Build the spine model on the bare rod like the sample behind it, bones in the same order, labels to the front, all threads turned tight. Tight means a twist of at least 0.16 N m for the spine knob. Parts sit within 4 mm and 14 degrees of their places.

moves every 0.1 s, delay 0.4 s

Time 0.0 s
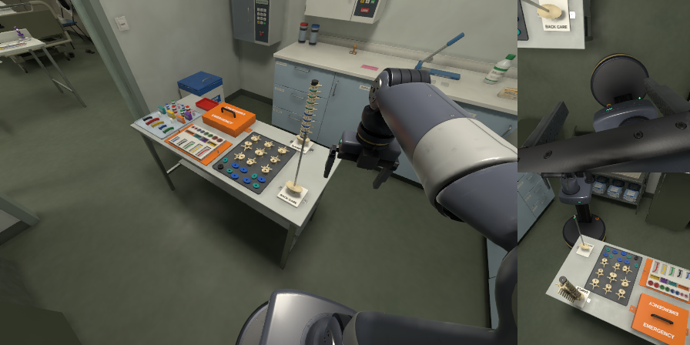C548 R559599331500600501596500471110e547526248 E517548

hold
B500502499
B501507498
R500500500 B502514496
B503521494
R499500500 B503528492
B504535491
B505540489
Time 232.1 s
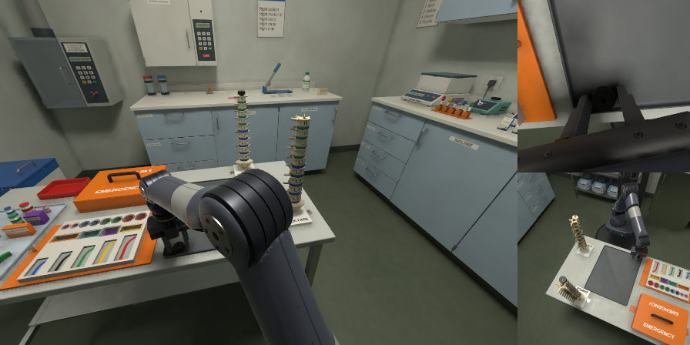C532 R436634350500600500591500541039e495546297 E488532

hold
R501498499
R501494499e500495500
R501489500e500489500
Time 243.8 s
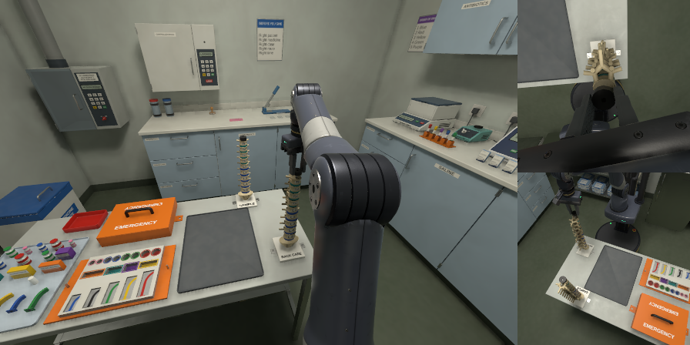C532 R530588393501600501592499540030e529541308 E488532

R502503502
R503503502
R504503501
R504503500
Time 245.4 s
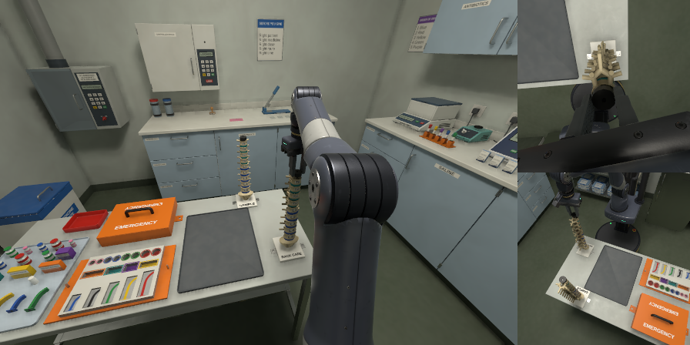C532 R530590394500600500592500540030e529542310 E488532

R501503500499500499500
R501500500500500500500
hold
hold
hold
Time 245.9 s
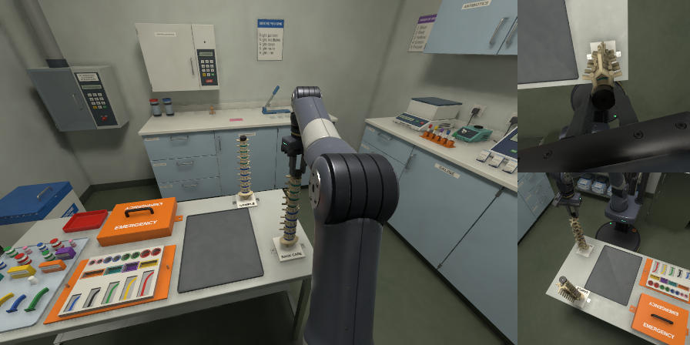C532 R530590394500600500592500540030e529542309 E488532

hold
R501500500500520500500
R501500500500541500500
R501500500501550500500
R501500500500550500500
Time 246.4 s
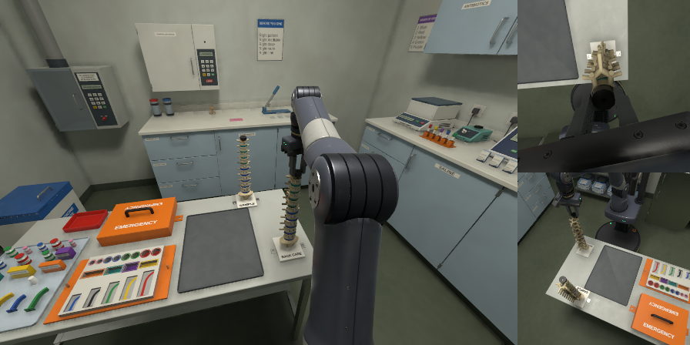C532 R530589394500600500592500540030e529542309 E488532

R501500500500550500500
R501500500500550500500
R501500500500549500500
R501500500500549499500
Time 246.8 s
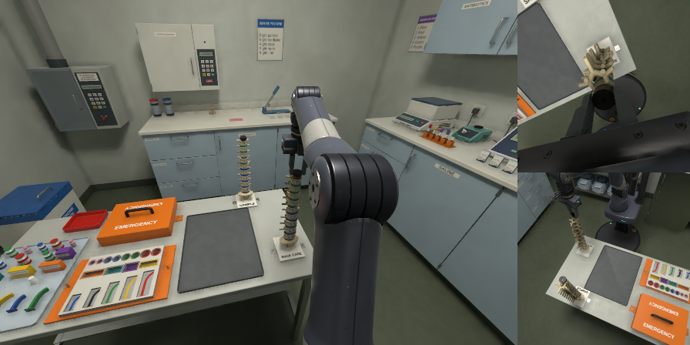C532 R530590394500600500599500484030e529542310 E488532

R501500500500550499500
R501500500500550499500
R501500500500549499500
R501500500500549499500
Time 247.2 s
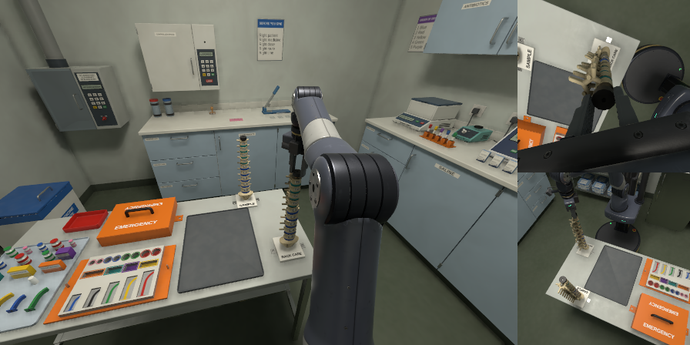C532 R530590394500600500569500428030e529542310 E488532

R501500499500550499500
R501500499500550500500
R501500499500549500500
R501500499499550500500
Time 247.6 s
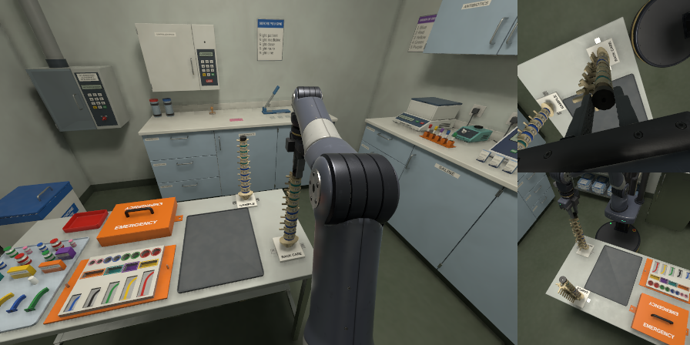C532 R530590394500600501502501400030e529542309 E488532

R501500499499550500500
R501500499500547500500
R501500499500529500500
hold
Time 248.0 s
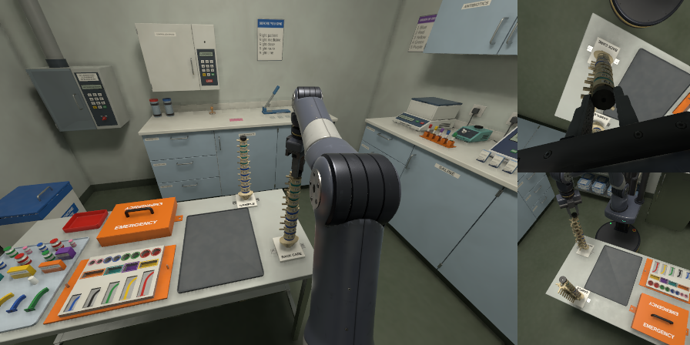C532 R530590393500600501434501425030e529541309 E488532

hold
hold
R501500499499500500510
R501500499499500500509
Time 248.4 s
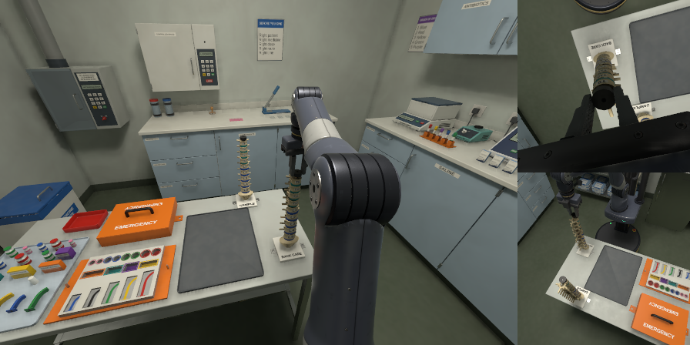C532 R530590393500600501403500477030e529541309 E488532

hold
hold
R500499500500488500500
R500499500501466500500
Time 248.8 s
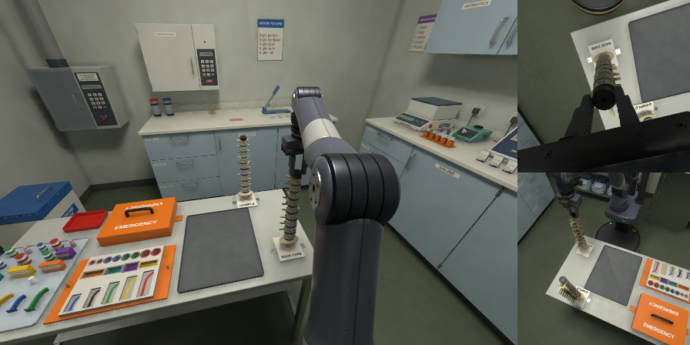C532 R531590393500600500402500478036e529542309 E488532

R500500500501450500500
R500500499500445500500
R500500499500444500500
R500499499500445500500
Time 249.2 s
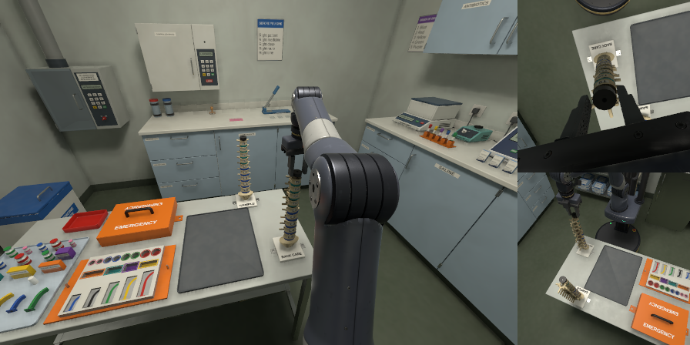C532 R530590394500600500406500465039e529542309 E488532

R500499499500446500500
R500499499500445500500
R501499499500445501500
R501499499500445501500
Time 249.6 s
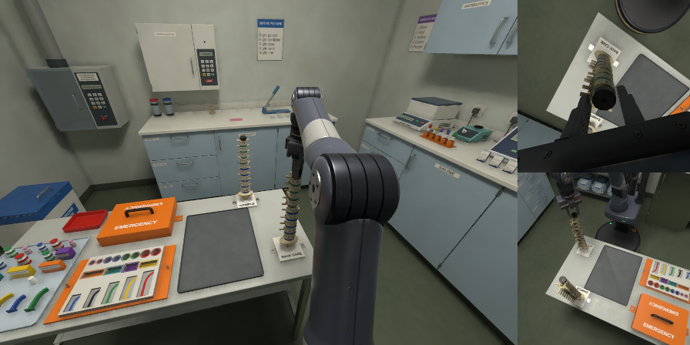C532 R530590393500600501461501408039e529542309 E488532

R501500500500445500500
R500500500500445500500
R500500499500444500500
R500499499500445500500
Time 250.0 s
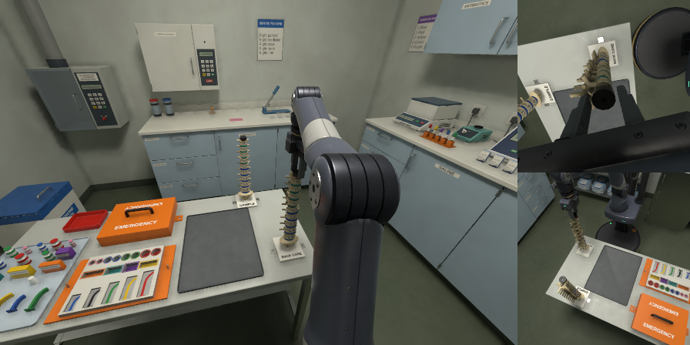C532 R530590393500600501541501409039e529542309 E488532

R501499499500445500500
R501500499500445500500
R500500499500445500500
R500499499500445500500
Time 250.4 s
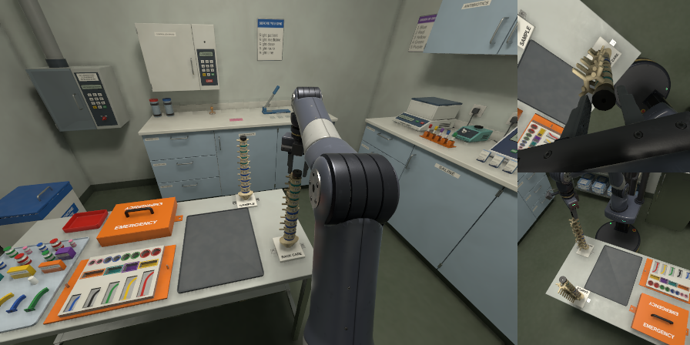C532 R530590393500600500595500468039e529542309 E488532

R500499499500445500500
R501500499500445500500
R501500499500445501500
R500499500500445501500
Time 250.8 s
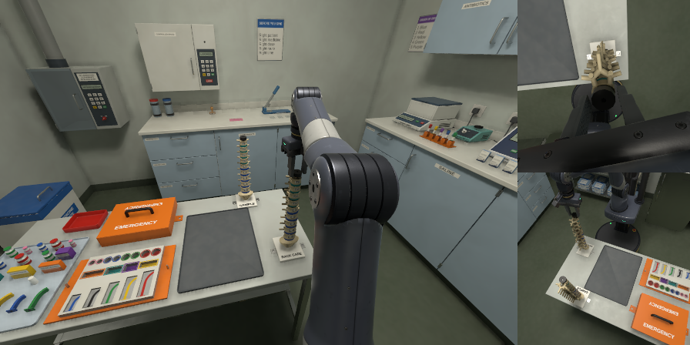C532 R530590393500600500588500547039e529542309 E488532

R500499500501445500500
R500500499501445500500
R501499499500444500500
R501499499500444500500
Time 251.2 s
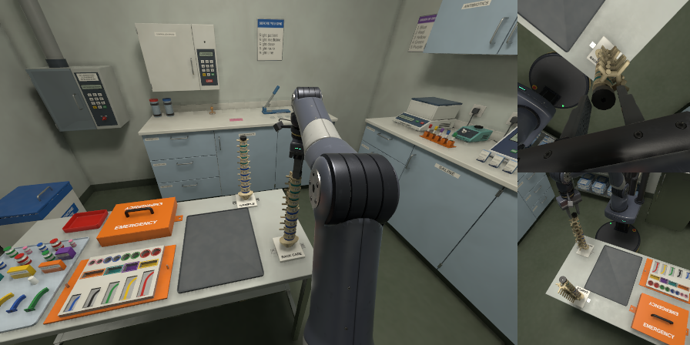C532 R530590393500600500525500597039e529542309 E488532

R500500499500445500500
R500500499500445500500
R500499499500457500500
R501499499500479500500
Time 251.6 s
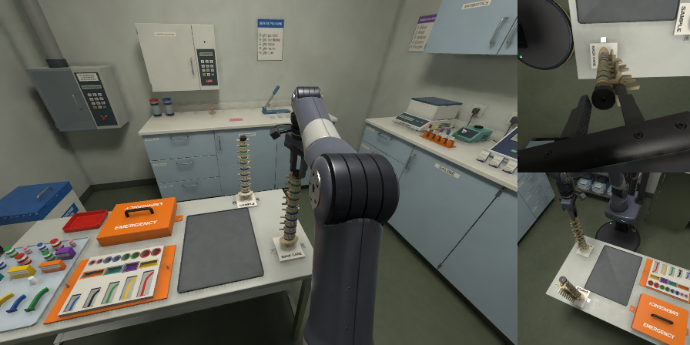C532 R530590394500600500438500578039e529542309 E488532

hold
hold
R500500500500501500482
hold
